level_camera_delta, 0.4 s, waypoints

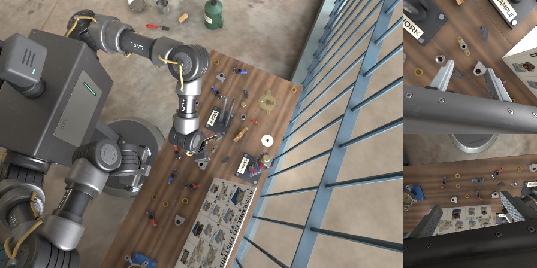R -196 885 111, 0 100 0, 29 0 96, 110. L 16 1129 226, 25 97 4, 13 0 -99, 58. Base. Camera 2016, 0 97 25, 100 0 0

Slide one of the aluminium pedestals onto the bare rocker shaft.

R500500501500500500500 L485563459499563493500
